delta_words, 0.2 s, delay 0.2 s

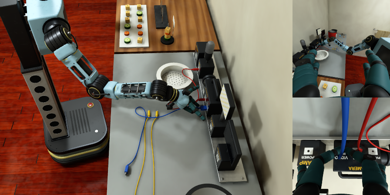R 239 1052 824, 86 51 2, -3 1 100, 1, tips 23 -2 127, 19 15 130, -19 92 115, -19 -92 115. L -127 742 1396, 11 22 -97, -99 -11 -13, 112, tips 19 66 131, 19 -66 131, -19 -66 131, -19 66 131. Base. Camera 1981, 0 77 64, 100 0 0

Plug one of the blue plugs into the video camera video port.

R up 1 tipaway 0 open 39t492469505i500509501m500500500r500501500 L right 0 B500500500
